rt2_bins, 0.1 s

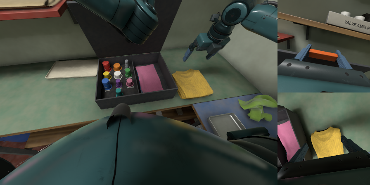R 478 -351 157, 27 -1 -96, -2 -100 0, 110. L 539 -38 389, 100 3 8, 3 -100 0, 80. Base. Head -8 55. Camera 102 -10 459, 57 -8 -82, -14 -99 0

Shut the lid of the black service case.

0 128 128 128 128 128 128 1 121 127 125 128 134 128 77 128 128 128 128 128
